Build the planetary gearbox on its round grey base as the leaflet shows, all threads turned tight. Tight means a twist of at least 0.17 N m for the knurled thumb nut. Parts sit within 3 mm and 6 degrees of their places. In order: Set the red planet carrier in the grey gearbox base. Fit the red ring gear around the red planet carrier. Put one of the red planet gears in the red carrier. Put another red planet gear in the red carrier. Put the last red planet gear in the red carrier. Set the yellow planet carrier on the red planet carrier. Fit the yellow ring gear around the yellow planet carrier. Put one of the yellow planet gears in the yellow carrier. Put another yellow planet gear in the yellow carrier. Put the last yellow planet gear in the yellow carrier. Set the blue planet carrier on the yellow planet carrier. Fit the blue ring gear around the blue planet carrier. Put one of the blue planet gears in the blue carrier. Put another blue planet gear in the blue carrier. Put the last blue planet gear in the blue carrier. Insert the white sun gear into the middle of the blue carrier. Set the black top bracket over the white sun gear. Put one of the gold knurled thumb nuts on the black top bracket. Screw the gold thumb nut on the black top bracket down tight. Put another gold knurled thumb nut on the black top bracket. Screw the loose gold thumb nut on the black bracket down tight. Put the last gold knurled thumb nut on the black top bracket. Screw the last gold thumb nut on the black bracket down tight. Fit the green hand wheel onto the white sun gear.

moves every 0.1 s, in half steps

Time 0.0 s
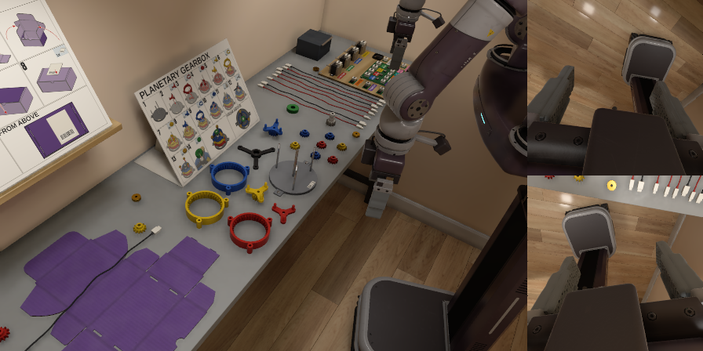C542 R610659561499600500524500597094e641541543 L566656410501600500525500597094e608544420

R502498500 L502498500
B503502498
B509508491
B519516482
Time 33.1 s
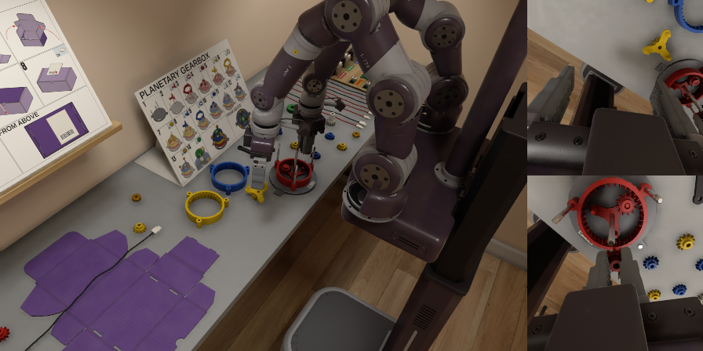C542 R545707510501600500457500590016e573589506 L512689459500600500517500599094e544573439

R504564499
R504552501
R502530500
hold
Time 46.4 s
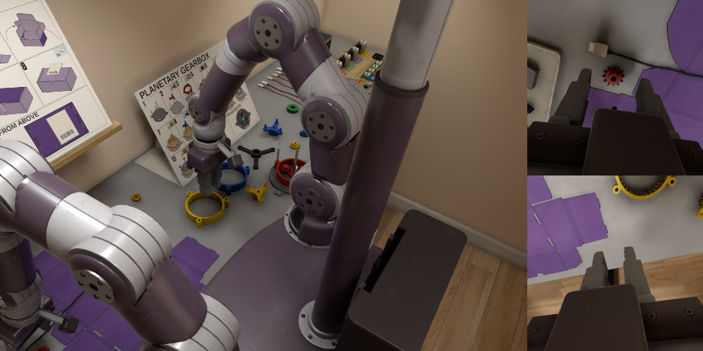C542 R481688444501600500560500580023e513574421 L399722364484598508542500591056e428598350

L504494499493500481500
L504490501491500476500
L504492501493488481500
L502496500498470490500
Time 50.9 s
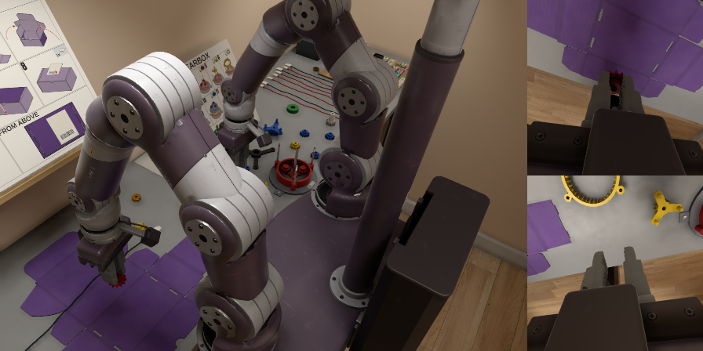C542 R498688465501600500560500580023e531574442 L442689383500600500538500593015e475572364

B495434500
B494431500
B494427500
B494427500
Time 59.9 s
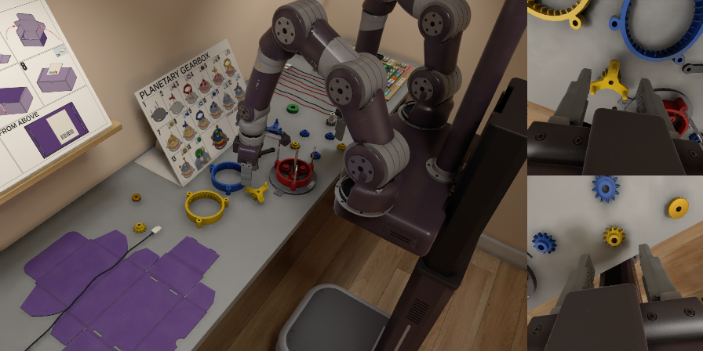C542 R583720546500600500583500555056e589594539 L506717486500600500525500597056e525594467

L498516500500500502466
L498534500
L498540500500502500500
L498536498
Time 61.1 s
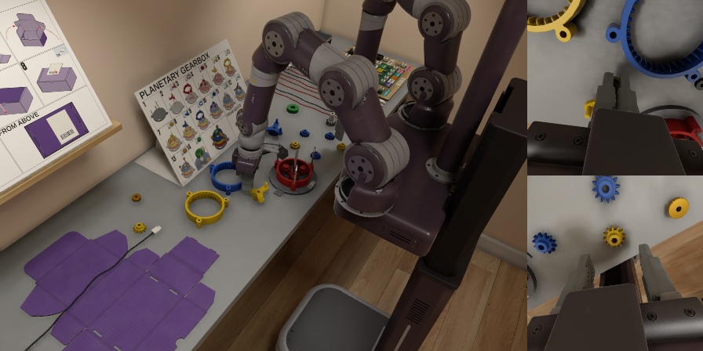C542 R583720546500600500583500555056e589594539 L506728486500600500526500597006e521604471

L500476498
L502452500
L511426508500504500500
L524406518500510500500
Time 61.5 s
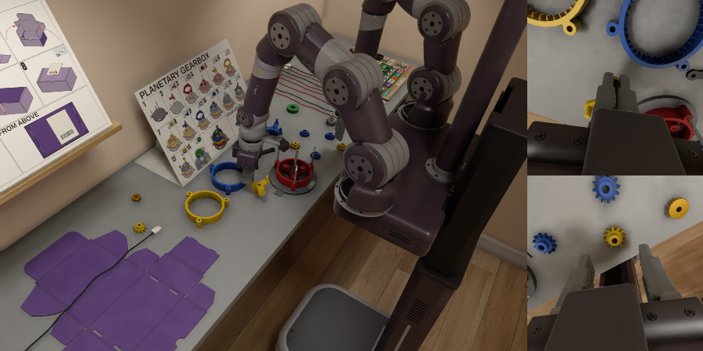C542 R583720546500600500583500555056e589594539 L506719487499600500527500596006e524596468

L542396533500518500500
L557398547500524498500
L571408562500526498500
L582428571498528498500
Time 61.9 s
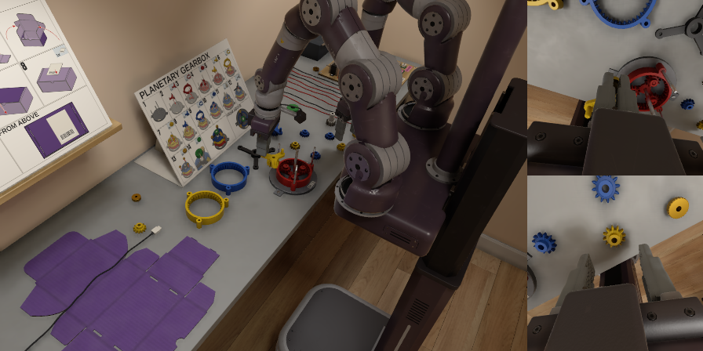C542 R583720546500600500583500555056e589594540 L516699496499600500541500591006e539583465

L587454576498528498500
L582480571500524498500
L561508550502516498500
L536526528502510498500
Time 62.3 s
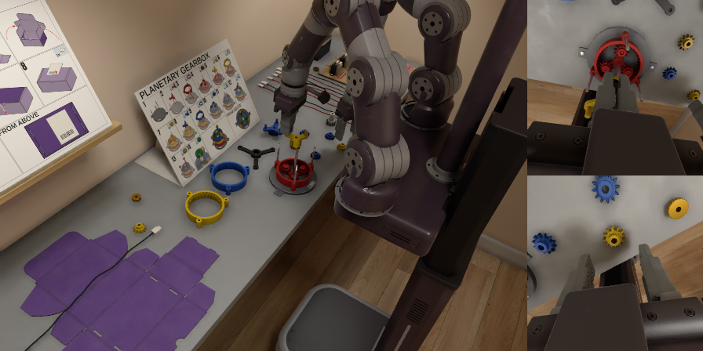C542 R584720546500600500583500555056e589594540 L532694510499600499555501583006e549582470

L515524510
hold
hold
hold
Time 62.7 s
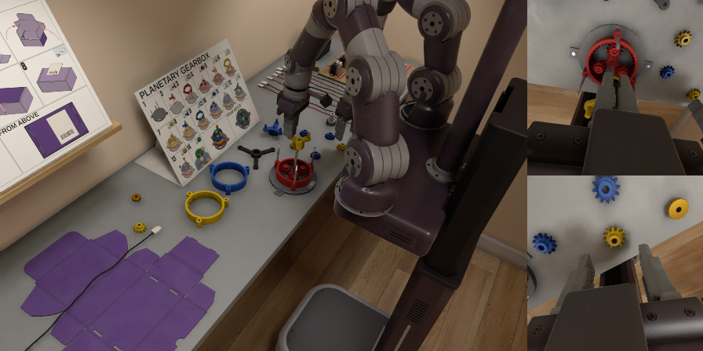C542 R583720546500600500583500555056e589594540 L534697512500600500557500582006e549583472

hold
hold
L500504498
L500510498
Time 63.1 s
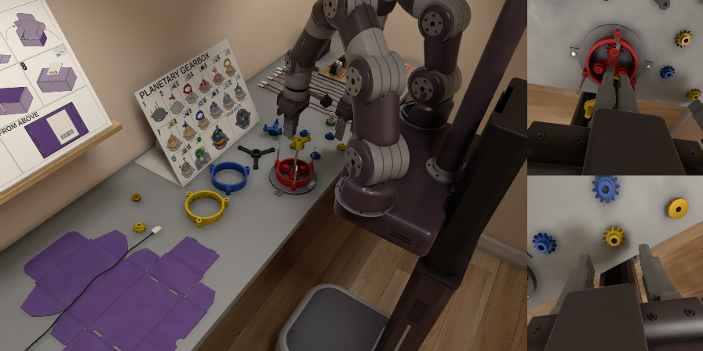C542 R583720546500600500583500555056e589594540 L534698512500600500557500582006e549584472

L500514498
L500514498502498502500
L501514496
L501512496500500500500
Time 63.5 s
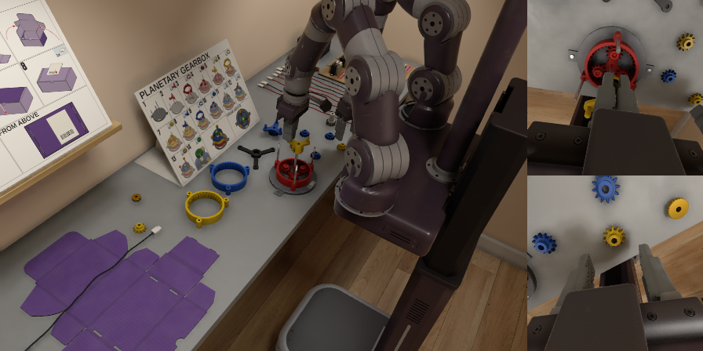C542 R583720546500600500583500555056e589594540 L534701512499600500556500583006e548585474

hold
hold
L500498498
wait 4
L501498496
hold
hold
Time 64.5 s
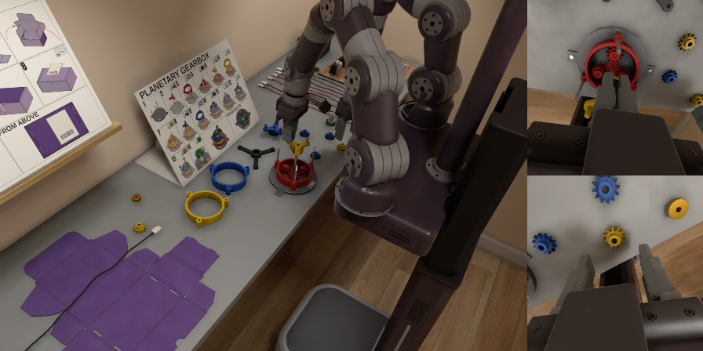C542 R583720546500600500583500555056e589594540 L533702512499600500556500583006e548586475

hold
L501514496
L501530496
L500538498
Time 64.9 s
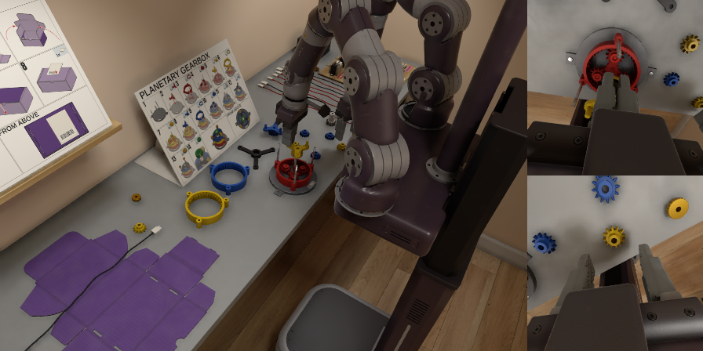C542 R583720546500600500583500555056e589594540 L534705512499600500556500583006e547588476

L500538498
L500538498
L503540496502498502500
L500540498
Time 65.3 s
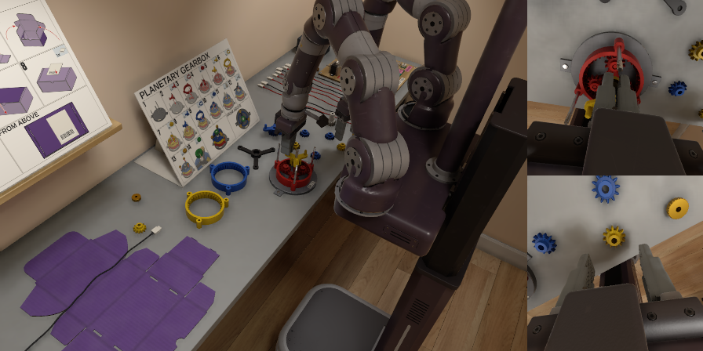C542 R583720546500600500583500555056e589594540 L534714511498600500556501583006e546594481

L500538498
L500534498
L500530498
L501524496
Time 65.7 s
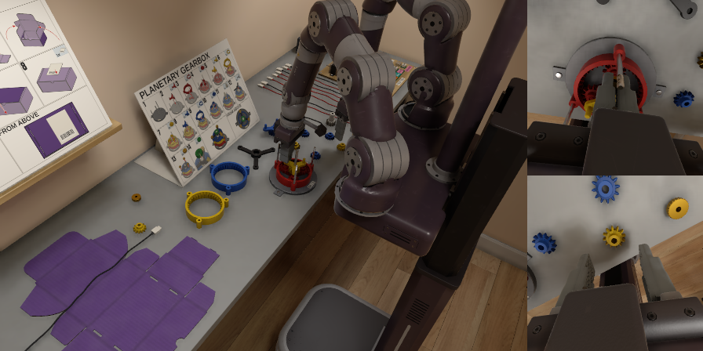C542 R583720546500600500583500555056e589594540 L534722512498600500556501583006e544599484

L501518496
L501510496
L500502498
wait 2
L500498498502500500510
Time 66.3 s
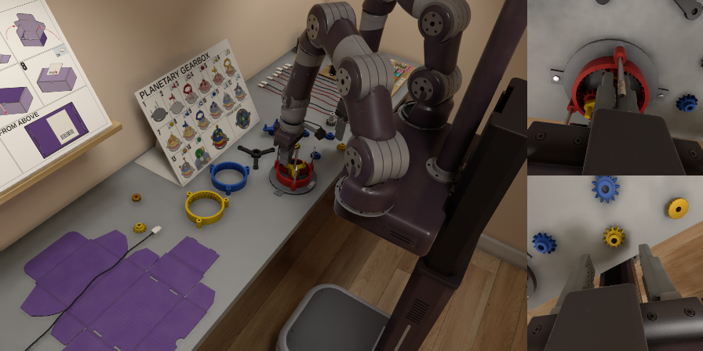C542 R583720546500600500583500555056e589594540 L534724511498600501556500583006e544601485

hold
hold
hold
L502486498
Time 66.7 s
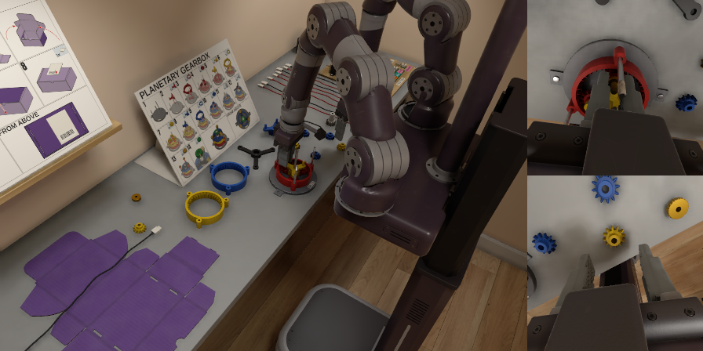C542 R583720546500600500583500555056e589594540 L534724511498600501556500583016e544601485

L502466498
L500442498498500498500
L501424496
L495414491
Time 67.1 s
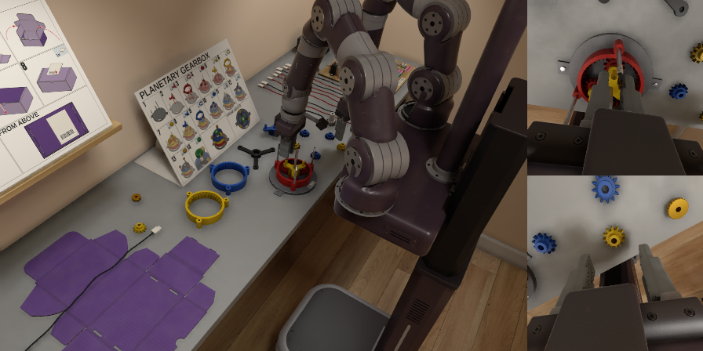C542 R583720546500600500583500555056e589594540 L534713512499600501555500583016e545594480

L484416483
L460440468498502498540
L427482446498504498540
L404516429498506500540e435504476
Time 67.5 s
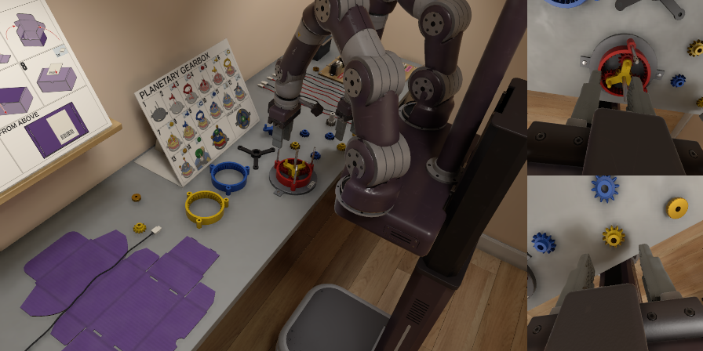C542 R584720546500600500583500555056e589594540 L526702506500600501557499582049e543586471

Re503500496 L398532424500506500511e426514479
L398534424500506502500
L401536422500506502500
L403534422500506502500
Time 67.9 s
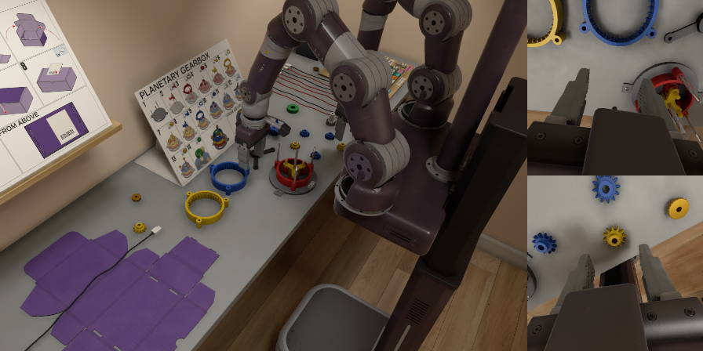C542 R583720546500600500583500555056e590594539 L505708491501600501560499580060e527589466

L401536422498504502500
R500498498 L400536424498504502500
L409532431500506502500
L424526440
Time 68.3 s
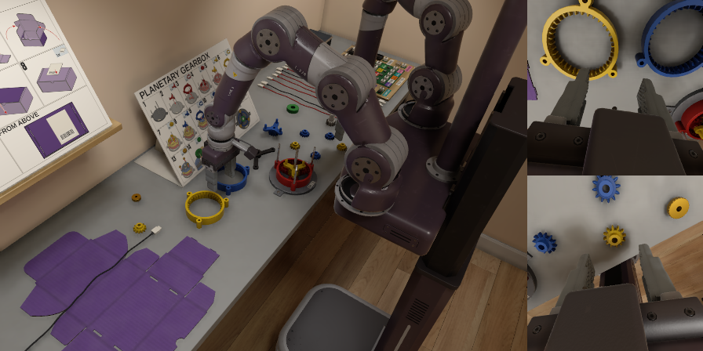C542 R583720546500600500583500555056e590594539 L485716476502600501563498578060e513597458

L444520455499504504500
L466512472
L484504487
hold
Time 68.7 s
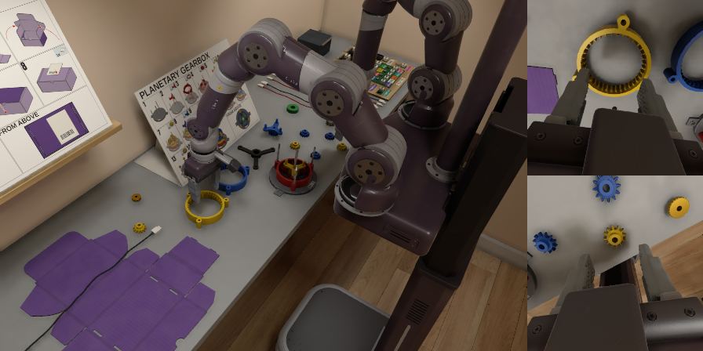C542 R583720546500600500583500555056e589594539 L477719470500600501565499576060e508600454

hold
L502500498
L502508498498500500503
L502522498
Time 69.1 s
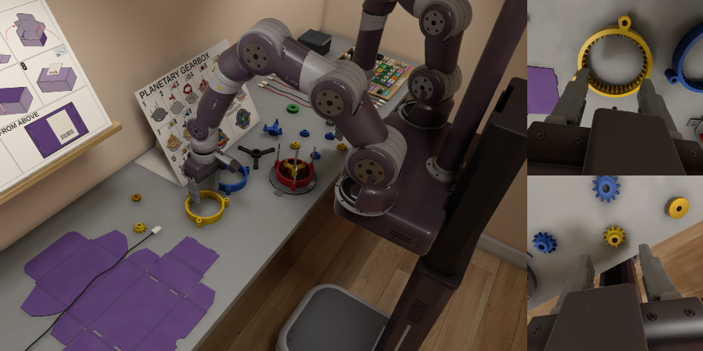C542 R583720546500600500583500555056e589594539 L477719470500600500565500576063e508601454

L502534500
L504542499
L502540498500500502500
L502532498
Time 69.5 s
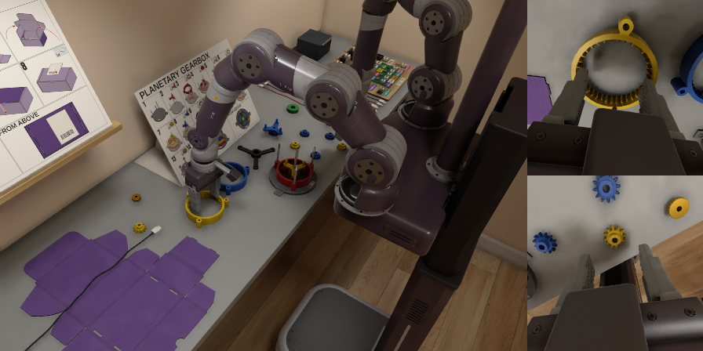C542 R583720546500600500583500555056e589594539 L477728470500600499564500576063e505607456

L502520498
hold
L500500500500500500514
hold
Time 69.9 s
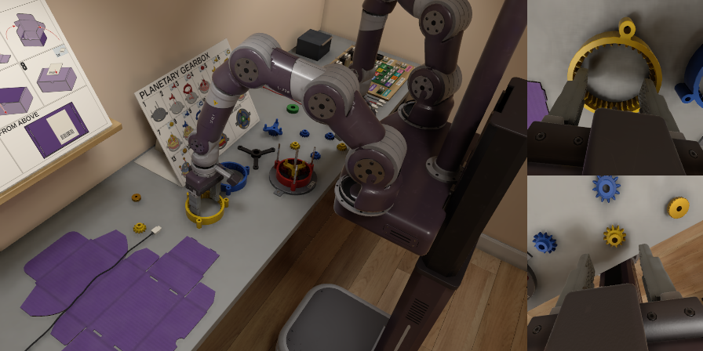C542 R583720546500600500583500555056e589594539 L477730470500600499565500576063e504610456

hold
L502498498
L502486498
L502462498
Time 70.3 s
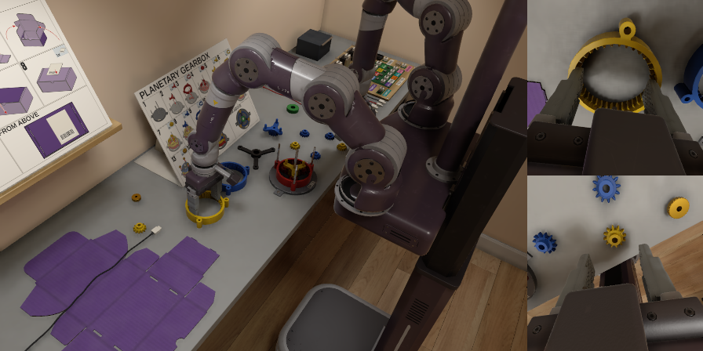C542 R583720546500600500583500555056e589594539 L477730470500600499565500576074e504609456

L513438506
L536422518
L563422536500498500500
L589430552500496500500
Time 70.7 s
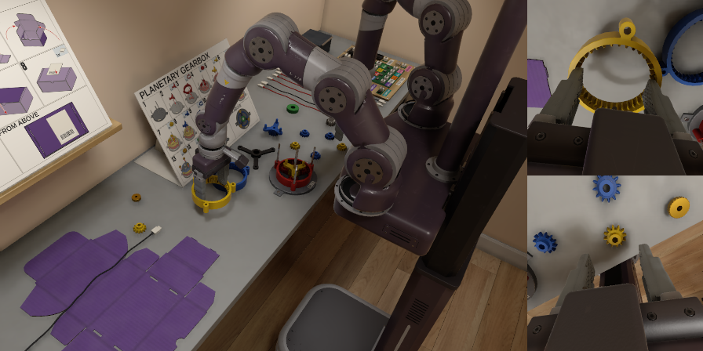C542 R583720546500600500583500555056e589594539 L483716474500600499564501577074e513597456

L606440561500494498500
L614442564500494498500
L614444564500494498500
L614446564500494498500
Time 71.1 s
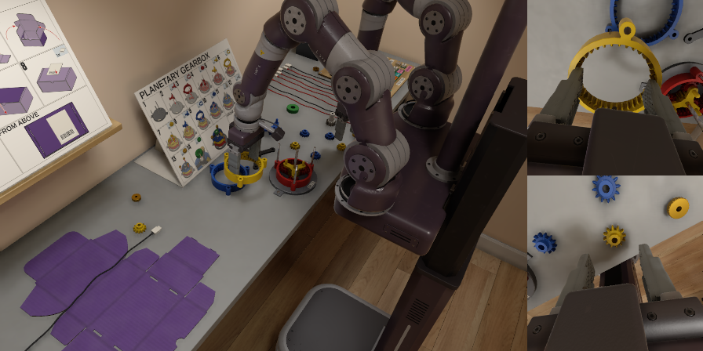C542 R583720546500600500583500555056e589594539 L505704486499600499561501579074e530585462

L614454562
L617464567501496496500
L618478565501494496500
L614488564502494498500
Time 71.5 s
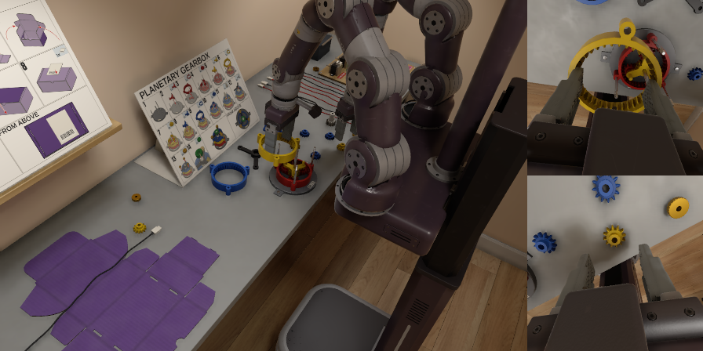C542 R583720546500600500583500555056e589594539 L528696500499600499558502582074e546580466

L589506550502496498500
L556526529
L525530510
L508518503
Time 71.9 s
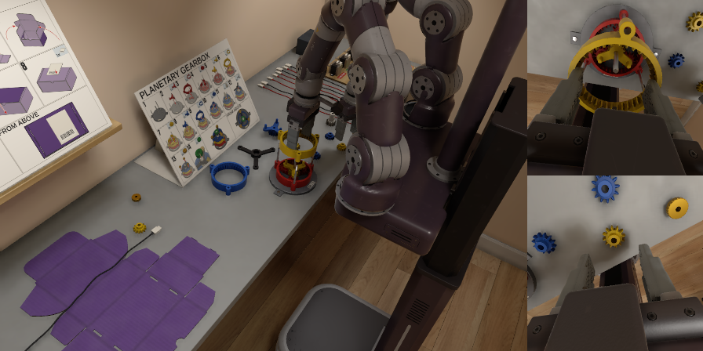C542 R584720546500600500583500555056e589594539 L540699507499600499556501583074e552583472

hold
hold
L503498496
hold
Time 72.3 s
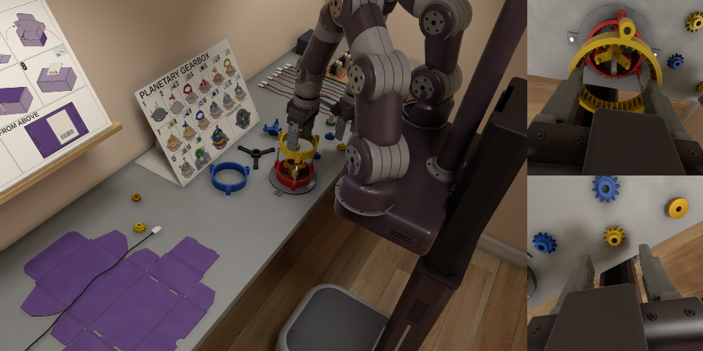C542 R583720546500600500583500555056e589594539 L541701507500600500556501583074e552583472

hold
L501508496
L499518494
L499518496
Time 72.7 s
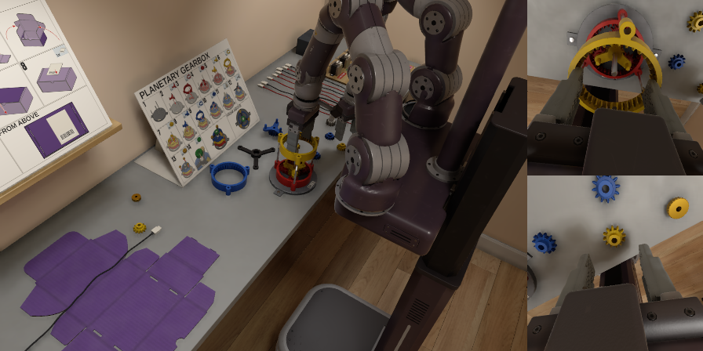C542 R583720546500600500583500555056e589594539 L541703507500600499556500583074e551584473

L500514498
L502512498
L503512496500500500500
L501506496
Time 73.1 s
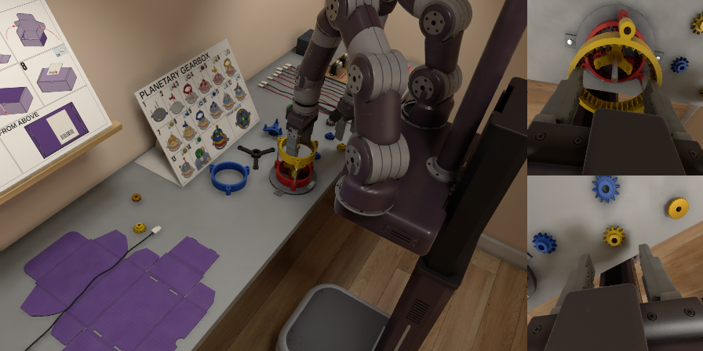C542 R583720546500600500583500555056e589594539 L541706507500600499556501583074e551586475

hold
L500498498
hold
R500500498500500500475 L500500498
R502514498 L500514498
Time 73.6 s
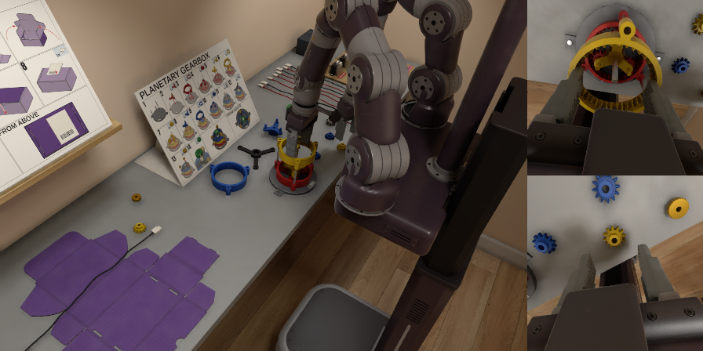C542 R583720546500600500583500555038e589594539 L541706507500600499556501583074e550587476

R503528496 L500530498
R501538496e490538511 L502540498e496516516
R498540498e491540509 L502542498e491528531
R501534496 L500540498e491526529
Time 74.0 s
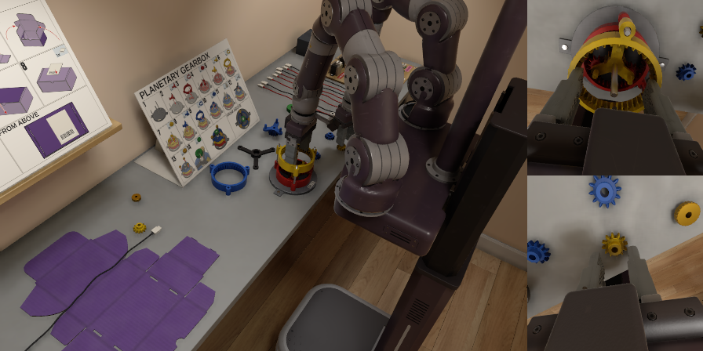C542 R583728546500600500583500555031e587601542 L541714507500600499556501583074e549592480

R503524496 L500534498e492526523
R503514496500498500500e497514506 L500528498e496526514
R500502498500498500478e495504505 L500520498500498500492
R500498498e495500503 L500512498
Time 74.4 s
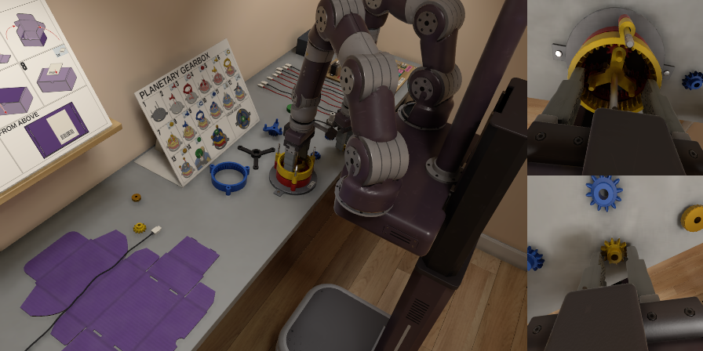C542 R584731546500600500583500556016e586604543 L541720507500600499556501583066e548597484

hold
hold
R499494496502500500494 L501494496
R495476493 L501476496
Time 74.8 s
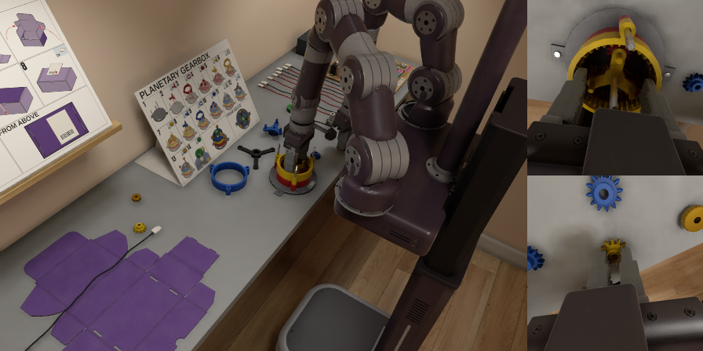C542 R584731546500600500583500556015e585604543 L541721507500600499556501583066e547597484

R484454487500496500500e495456481 L500454498e504484486
R460436470500490500500 L502430498e514450462
R435428449500484500500 L497416495502500500500
R417424437500480500500 L477424478502498500500
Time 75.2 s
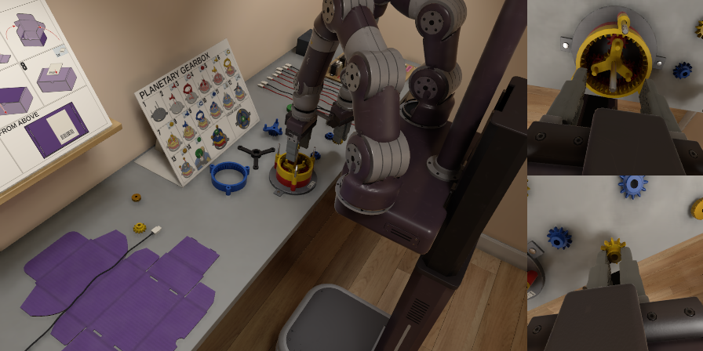C542 R576720540500600500579500561015e582593535 L540708507500600500556500583066e550588477

R407420433500478500500 L451444462500494500490
R403418430500478500500 L422474443500488500500
R406426429498478500500 L403502430500486500500
R400438428498478500500 L396518425498486500500
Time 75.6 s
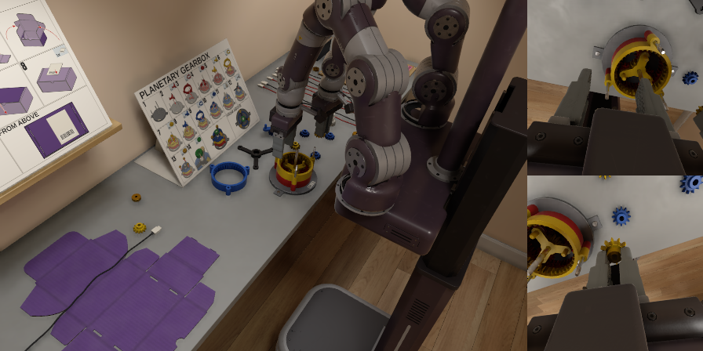C542 R557704526500600501569499573015e582582517 L526702497500600501550499587056e542583468

R394454423498478500500 L393522423498486502500
R402482426498482502500 L394522423498486502500
R415508436498484502500 L395522421500484502500
R450538460498490502500 L394522423500484502500
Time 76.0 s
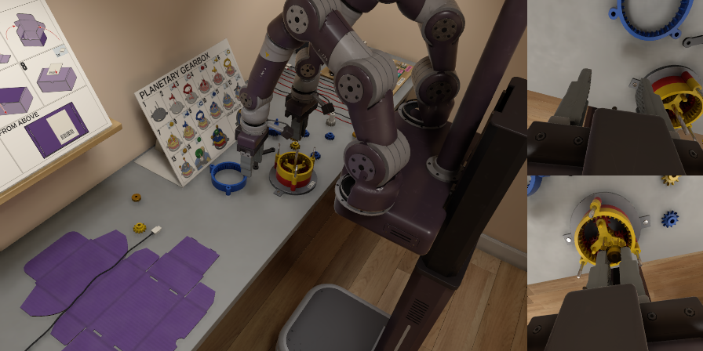C542 R537699512501600501558499581015e574584508 L504706482501600500541499591056e527586460

R480558485 L394522423497484504500
R498564498 L396520425497486504500
R504554501 L398520426498486502500
R504532501 L396522423500486502500
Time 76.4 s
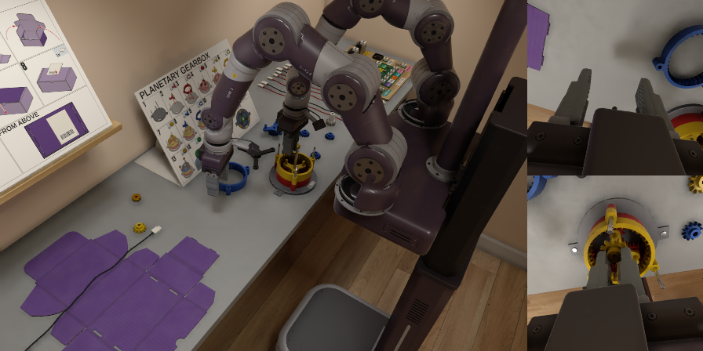C542 R534711510500600500557500582015e566592508 L483711467501600500531499595056e514593451

L396522423500484502500
L402520428497486504500
L411518436497488504500
R504500501 L433514449498490502500
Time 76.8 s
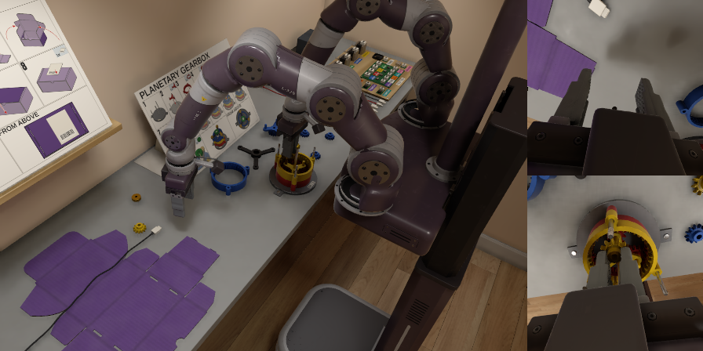C542 R534713510500600500557500582015e566593508 L462716453501600500522500597056e503602442

L451510462500492502500
L475504480
hold
hold
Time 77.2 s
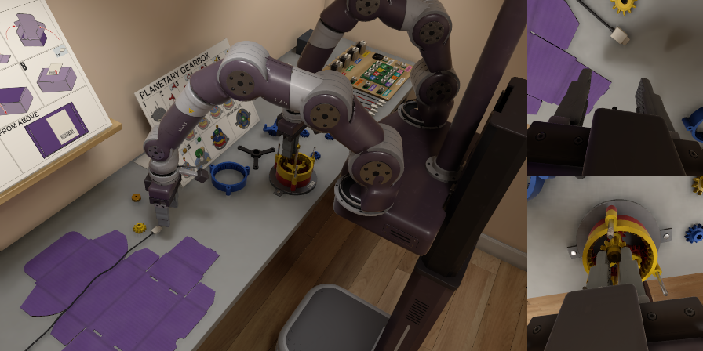C542 R534713510500600500557500582015e566593508 L456717448501600500519500598056e499605439

hold
L502498500
R502498500
R504498501 L502498502
hold
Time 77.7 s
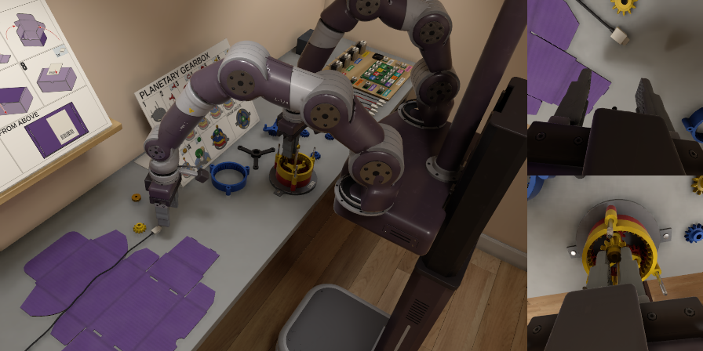C542 R534713510500600500557500582015e566593508 L456717448500600500519500598056e499605439

hold
hold
R504508503
R504518503500498500500
R504522503
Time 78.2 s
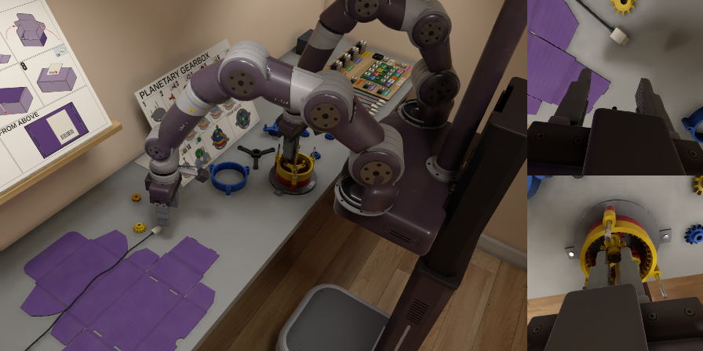C542 R534715510500600500556500583015e565594508 L456717448500600500519500598056e499605439

R502518500
R502514500
R504514501
hold
